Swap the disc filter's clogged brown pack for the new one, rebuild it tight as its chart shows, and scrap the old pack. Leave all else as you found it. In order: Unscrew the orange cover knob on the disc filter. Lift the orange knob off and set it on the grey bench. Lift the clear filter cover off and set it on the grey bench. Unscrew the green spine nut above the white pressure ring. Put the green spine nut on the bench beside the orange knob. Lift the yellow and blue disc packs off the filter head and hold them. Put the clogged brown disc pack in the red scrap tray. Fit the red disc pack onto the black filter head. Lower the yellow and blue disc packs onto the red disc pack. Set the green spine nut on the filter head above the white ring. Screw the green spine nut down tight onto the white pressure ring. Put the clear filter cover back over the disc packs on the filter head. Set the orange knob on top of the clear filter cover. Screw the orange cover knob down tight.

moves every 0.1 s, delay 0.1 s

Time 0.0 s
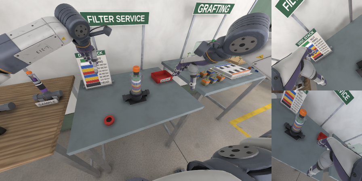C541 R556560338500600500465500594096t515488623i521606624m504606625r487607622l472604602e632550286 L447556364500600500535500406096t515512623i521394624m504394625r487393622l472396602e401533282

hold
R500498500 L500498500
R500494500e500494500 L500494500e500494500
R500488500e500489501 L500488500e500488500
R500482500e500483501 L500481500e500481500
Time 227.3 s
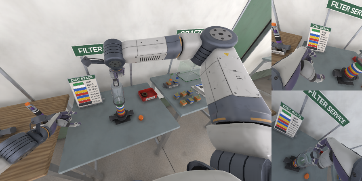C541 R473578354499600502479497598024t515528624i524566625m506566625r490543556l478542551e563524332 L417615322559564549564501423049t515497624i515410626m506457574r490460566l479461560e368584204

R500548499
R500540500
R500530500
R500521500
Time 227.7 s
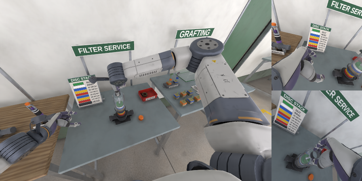C541 R473596354499600502479498598024t515528624i524566625m506566625r490543556l478542551e562532335 L417615322559564549564501423049t515497624i515410626m506457574r490460566l479461560e368584204

R500514499t502514496i498490497m500492497
R500507499
hold
hold
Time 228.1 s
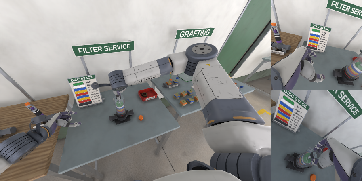C541 R473603354499600502479497598024t515527624i524566625m506566625r490543556l478542551e561536336 L417615322559564549564501423049t515497624i515410626m506457574r490460566l479461560e368584204

hold
R500505500e499499500
R500510500
R500513500
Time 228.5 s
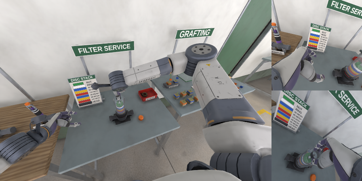C541 R473603354499600502479497598024t515527624i524566625m506566625r490543556l478542551e561536336 L417615322559564549564501423049t515497624i515410626m506457574r490460566l479461560e368584204

R500512500
R500511500
R500509500
R500505500
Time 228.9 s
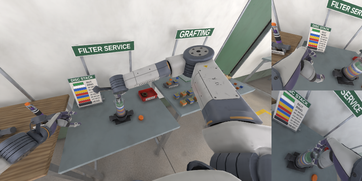C541 R473609354499600502479497598024t515527624i524566625m506566625r490543556l478542551e560538337 L417615322559564549564501423049t515497624i515410626m506457574r490460566l479461560e368584204

R500502500
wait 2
Rt500508499i499495499m500496499
Rt500499500i500499500m500499500
Rt500498500i500502500m500502500
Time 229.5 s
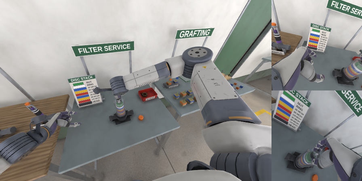C541 R473609354498600502479497598024t515527624i524566625m506566625r490543556l478542551e560539337 L417615322559564549564501423049t515497624i515410626m506457574r490460566l479461560e368584204

Rt500496500i500504500m500504500
Rt500490500i500512500m500511500r500499502l500499501
Rt500487500i500514500m500514500r500496503l501498505
Rt500491500i500510500m500510500r500499505l500499504
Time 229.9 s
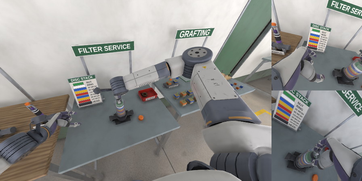C541 R473610354499600502479497598033t515522624i524571626m506570625r490543556l478541551e560539337 L417615322559564549564501423049t515497624i515410626m506457574r490460566l479461560e368584204

Rr500499504l501498504
Rr500500507l500499504
Rr500499505l501499504
R500497500499499500500r500500504l500501503
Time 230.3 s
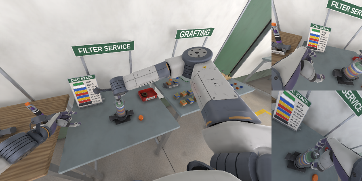C541 R473610354499600502479497598052t515513624i524580626m506580625r490541562l479539556e560539337 L417615322559564549564501423049t515497624i515410626m506457574r490460566l479461560e368584204

R500491500498497499500l501500502
R500479501498495499500r500500501l500500501
R501466501499492499500e511481494
R507463500499492500500e518479492
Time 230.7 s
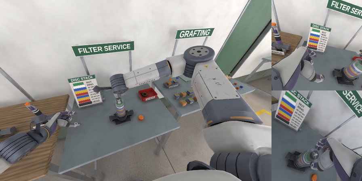C541 R473606354500600501475499597052t515513624i524580626m506580625r490540566l479539559e561537336 L417615322559564549564501423049t515497624i515410626m506457574r490460566l479461560e368584204

R517469498500493500500e526485492
R531482497500495500500e537494491
R545493497e548501488
R555502497e555506484
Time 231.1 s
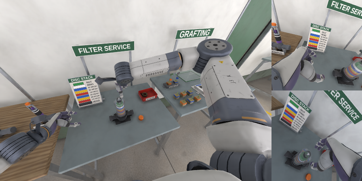C541 R479595354500600500466499594052t515513624i524580626m506580625r490540566l478539559e570532334 L417615322559564549564501423049t515497624i515410626m506457574r490460566l479461560e368584204

R559504496e558510480
R557511496e555514478
R552520496e550517477
R540534497
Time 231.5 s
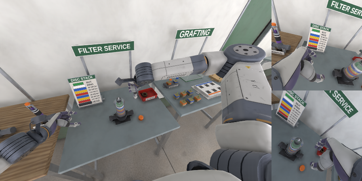C541 R500596353499600500466499594052t515513624i524580626m506580625r490540566l478539559e592535327 L417615322559564549564501423049t515497624i515410626m506457574r490460566l479461560e368584204

R526546498
R513555500
R505559500
R501558500e491525509
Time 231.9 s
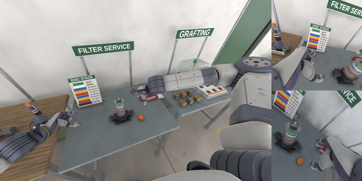C541 R512612352500600500466500594052t515513624i524580626m506580625r490540566l478539559e602544323 L417615322559564549564501423049t515497624i515410626m506457574r490460566l479461560e368584204

R499558499e489525510
R500557500e486524510
R500555500
R500546500500500500500
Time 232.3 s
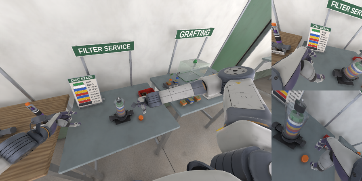C541 R512634352500600500466500594052t515513624i524580626m506580625r490540566l478539559e598554326 L417615322559564549564501423049t515497624i515410626m506457574r490460566l479461560e368584204

R500532500
R500518500
R500507500
hold
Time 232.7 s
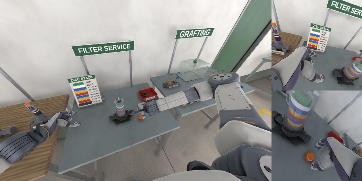C541 R512648352500600500466500594052t515513624i524580626m506580625r490540566l478539559e595561328 L417615322559564549564501423049t515497624i515410626m506457574r490460566l479461560e368584204

hold
R500500500
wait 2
R500506500
R500513500
R500521500
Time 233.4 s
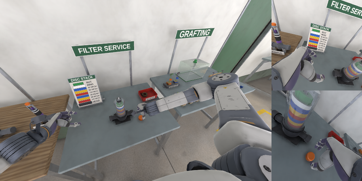C541 R512648352500600500466500594052t515513624i524580626m506580625r490540566l478539559e595561328 L417615322559564549564501423049t515497624i515410626m506457574r490460566l479461560e368584204

R499524500e493511503
R500522500e493509503
R500515500
R500508500
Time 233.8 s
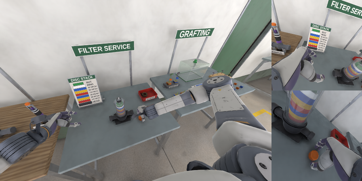C541 R512657352500600500466500594052t515513624i524580626m506580625r490540566l478539559e592565329 L417615322559564549564501423049t515497624i515410626m506457574r490460566l479461560e368584204

hold
hold
hold
Rt500512500i500488500m500489500
hold
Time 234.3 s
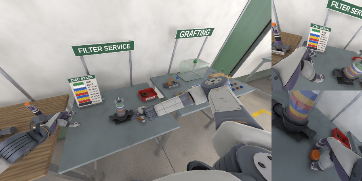C541 R512659352500600500466500594052t515513624i524580626m506580625r490540566l478539559e592567329 L417615322559564549564501423049t515497624i515410626m506457574r490460566l479461560e368584204

Rt500512500i500487500m500489500
Rt500503500m500496500
Rt500499500i500498499m500501500
Rt501506499i499497499m500499500r500500499
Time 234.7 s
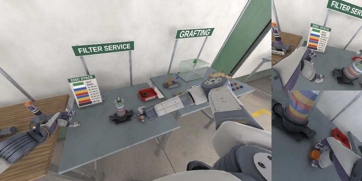C541 R512658352500600500466500594032t515523625i524569626m506569625r490540566l478539559e592566329 L417615322559564549564501423049t515497624i515410626m506457574r490460566l479461560e368584204

Rt502514497i499494498m500495498r500500497l501500498
Rt502518495i499492498m500492497
R500497500t502516496i499491498m500493498r500500497l501501497
R500492500500499500500t501516496i499489498m500492498r500500497l501501497
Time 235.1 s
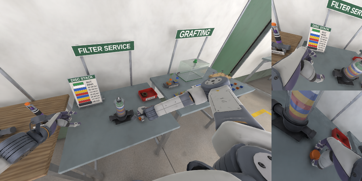C541 R512659352500600500466500594030t515524624i524569625m506569625r490540564l479539558e592566329 L417615322559564549564501423049t515497624i515410626m506457574r490460566l479461560e368584204

R500481500500495500500r500500497
R500469500500490500500r500500497l500500498
R500457500500485500500t502516496m500493498r500500497l500500498e518469492
R500448500500481500500e520463489 Le500500499
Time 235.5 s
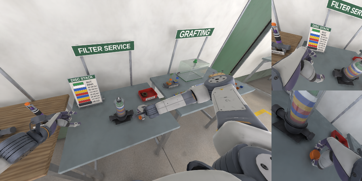C541 R512652352500600500460500592029t514524624i524568626m506568625r490540561l479540555e595563328 L417615322559564549564501423049t515497624i515410626m506457574r490460566l479461560e368584204

R500444500500480500500r500501497l500501498e523465485
R500444500500479500500e524473482
R500444500500479500500
R500444500500479500500t503516496r499501499l500501499
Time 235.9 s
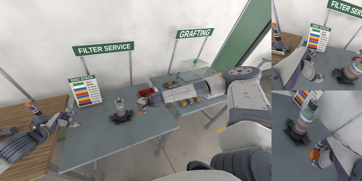C541 R512632352500600500439500579029t514524624i524568626m506568625r490541557l479540553e603550323 L417615322559564549564501423049t515497624i515410626m506457574r490460566l479461560e368584204

R499444501499479500500
R497447501499479500500
R492454501500480500500r500501499l500501499
R486461500500479500500
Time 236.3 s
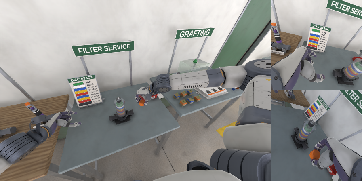C541 R511611352500600500420500560029t515524624i524568626m506568625r490542557l478541552e608541317 L417615322559564549564501423049t515497624i515410626m506457574r490460566l479461560e368584204

R480470501500479500500
R474478502499479500500e479488514
R469486502499479500500
R464493502500479500500
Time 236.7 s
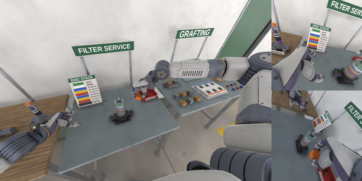C541 R503598353500600500406500533029t515524624i524568626m506568625r490542556l478542551e602536321 L417615322559564549564501423049t515497624i515410626m506457574r490460566l479461560e368584204

R459498503500479500500
R457502503500480500500
R455504503500480500500e455507524
R456505503500480500500e455509521
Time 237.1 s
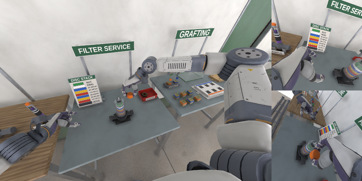C541 R490597353500600500400500510029t515524624i524568626m506568625r490542556l478542551e591537328 L417615322559564549564501423049t515497624i515410626m506457574r490460566l479461560e368585204

R461504503500482500500e459510517
R471503502500486501500e468509512
R482501501501482501500
R493501501501468500500
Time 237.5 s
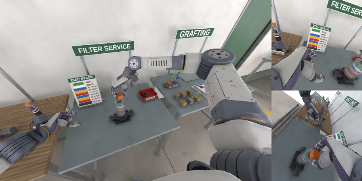C541 R475599354500600499401500486029t515524624i524568626m506568625r490542556l478542551e575540334 L417615322559564549564501423049t515497624i515410626m506457574r490460566l479461560e369584204

R498500501500455500500
R500501501500449500500e459518509
R499500500500449500500
R500500499500448500500
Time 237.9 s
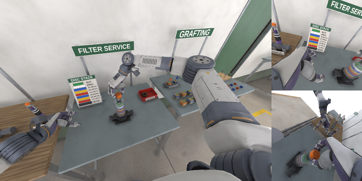C541 R473599355500600500420500440029t515524624i524568626m506568625r490542556l478542551e563547338 L417615322559564549564501423049t515497624i515410626m506457574r490460566l479461560e368584204

R500499499500448500500e447504500
R501500500500447500500e443496497
R500500501501448500500
R500500500501448499500
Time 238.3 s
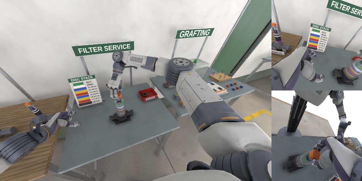C541 R473599354499600500475499403029t515524624i524568626m506568625r490542556l478542551e544549338 L417615322559564549564501423049t515497624i515410626m506457574r490460566l479461560e368584204

R500500500501448499500e454493489
R500500500501448499500e456477486
R500499501501448499500e463467483
R501499501501448499500e472468484
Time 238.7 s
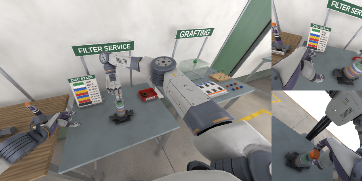C541 R473599354499600499549500413029t515524624i524568626m506568625r490542556l478542551e524542332 L417615322559564549564501423049t515497624i515410626m506457574r490460566l479461560e368584204

R501499500500458499500
R501500500500476500500
R500500501
hold
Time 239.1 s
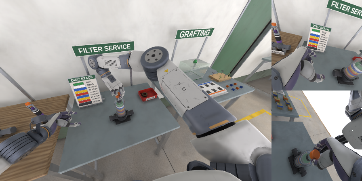C541 R473599354500600500582500443029t515524624i524568626m506568625r490542556l478542551e520537330 L417615322559564549564501423049t515497624i515410626m506457574r490460566l479461560e368584205

hold
hold
R500504499
R500508499
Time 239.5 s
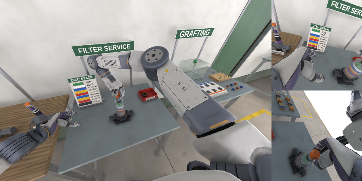C541 R473599354500600500583500444029t515524624i524568626m506568625r490542556l478542551e520537330 L417615322559564549564501423049t515497624i515410626m506457574r490460566l479461560e368584204

R500511500
R500509500
hold
hold
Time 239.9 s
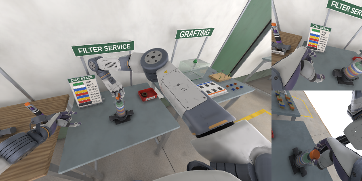C541 R473602354500600500583500444029t515524624i524568626m506568625r490542556l478542551e520539330 L417615322559564549564501423049t515497624i515410626m506457574r490460566l479461560e368584204

R500500500r500501500
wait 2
R500499500
hold
R500501500i498489496
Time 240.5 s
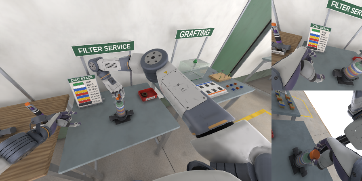C541 R473602354500600500583500444029t515524624i524568626m506568625r490543556l478542551e520539330 L417615322559564549564501423049t515497624i515410626m506457574r490460566l479461560e368584204

R500504500
hold
R500502500
hold
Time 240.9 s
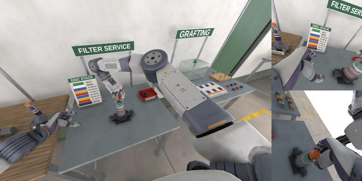C541 R473603354500600500583500444029t515524624i524568625m506568625r490543556l478542551e520540330 L417615322559564549564501423049t515497624i515410626m506457574r490460566l479461560e368584204

hold
R500501501500509500500e499500500
R500501501500521500500
R500501501500538500500
R501501501500550500500e520507509
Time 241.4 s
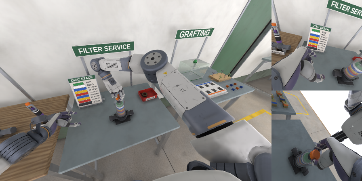C541 R473604354500600500572500431029t515524624i524568625m506568625r490543556l478542551e520540331 L417615322559564549564501423049t515497624i515410626m506457574r490460566l479461560e368584204

R501501501500558500500
R501501501500561500500
R501501500500561500500e554505515
R501501500500561500500
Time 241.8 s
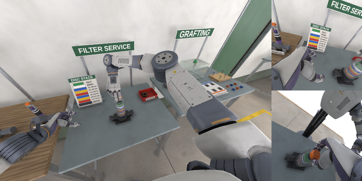C541 R473604355500600501506501400029t514524624i524568625m506568625r490543556l478542551e531542335 L417615322559564549564501423049t515497624i515410626m506457574r490460566l479461560e368584204

R501501500500561501500
R501501500500561501500
R501501500500561501500t505517496i498490498
R501501500500561500500e551477491
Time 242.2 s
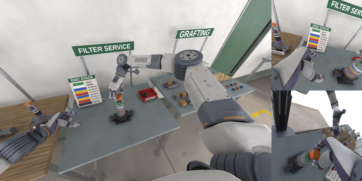C541 R473604355501600500434501425029t514524624i524568625m506568625r490543556l478542551e553542338 L417615322559564549564501423049t515497624i515410626m506457574r490460566l479461560e368584204

R501501500500560501500
R501501499501557501500e522453483
R501501499501547501500
R500501498500537500500e488447481
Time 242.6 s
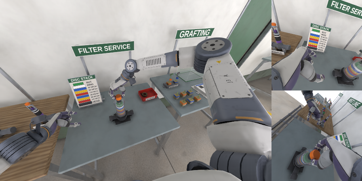C541 R473604355500600500400500491029t515524624i524568625m506568625r490543556l478542551e568531334 L417615322559564549564501423049t515497624i515410626m506457574r490460566l479461560e368584204

R500501498500529500500
R500501498501527500500
R501501499501525499500e468458478
R501501498500522499500e477474485
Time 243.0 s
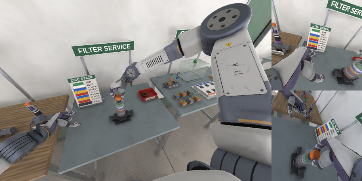C541 R473604355499600500405499531029t515524624i523568625m506568625r490543556l478542551e562512326 L417615322559564549564501423049t515497624i515410626m506457574r490460566l479461560e368584204

R501501498500519499500e489488492
R501501499500518500500e491492494
R500501499501518499500e491494496
R500501498501518499500e495499500
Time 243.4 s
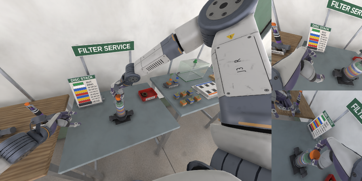C541 R473603355500600499418500557029t515524624i523568625m506568625r490543556l478542551e555504321 L417615322559564549564501423049t515497624i515410626m506457574r490460566l479461560e368584204

R500501498501519499500e501506504
R500502498500530500500e505519512
R500501499500545500500e501531520
R500501499500556500500e490539524
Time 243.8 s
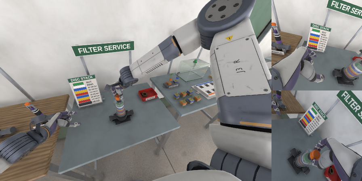C541 R473603355500600500438500578029t515524624i523568625m506568625r490543556l478542551e556506323 L417615322559564549564501423049t515497624i515410626m506457574r490460566l479461560e368584204

R500501499500561499500e472531518
R499501499500560499500
R499501499500561499500
R499501499500561499500
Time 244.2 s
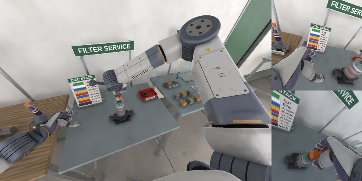C541 R473603355499600500510501599029t515524624i523568625m506568625r490543556l478542551e548517330 L417615322559564549564501423049t515497624i515410626m506457574r490460566l479461560e368584204

R499501500500561499500
R499501500500560499500
R499501500500561499500
R499501500499561499500e467523498
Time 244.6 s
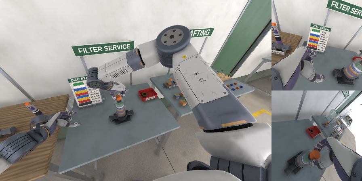C541 R473603355499600500578500563029t515524624i523568625m506568625r490543556l478542551e531523329 L417615322559564549564501423049t515497624i515410626m506457574r490460566l479461560e368584205

R499501500499559499500
R499501500500543499500
R499501500500522500500
hold
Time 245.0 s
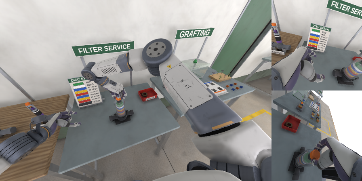C541 R473604354500600501600500502029t515524624i523568625m506568625r490543556l478542551e521531329 L417615322559564549564501423049t515497624i515410626m506457574r490460566l479461560e368584204

hold
hold
R500501501499498500500t502510498i499494498m500496498
R500501501500495500500t500502500i500499500m500499500
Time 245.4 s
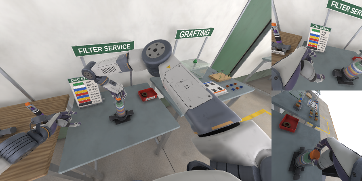C541 R473604354500600500600500500029t515524624i523568625m506568625r490543556l478542551e521532329 L417615322559564549564501423049t515497624i515410626m506457574r490460566l479461560e368584204

R500501501500487500500t500498500i500502500m500502500
R500500501500477500500t500496500i500504500m500504500
R500501501500462500500t500493500i500508500m500508500r500499501l500499501e513483499
R500500501500450500500t500493500i500508500m500509500r500499502l501498504
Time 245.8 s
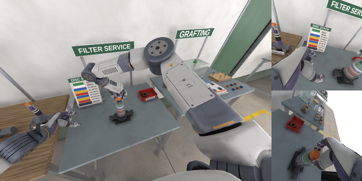C541 R473604355500600500596500528038t515520624i523573625m506572625r490543556l478542551e524529329 L417615322559564549564501423049t515497624i515410626m506457574r490460566l479461560e368584204

R500500500500442500500t500497500i500504500m500506500r500498506l500499503
R500499499500441500500m500502500r500499504l501498505e540490508
R501499499500441500500m500499500r500499507l500499503
R500500500500440500500l500500503
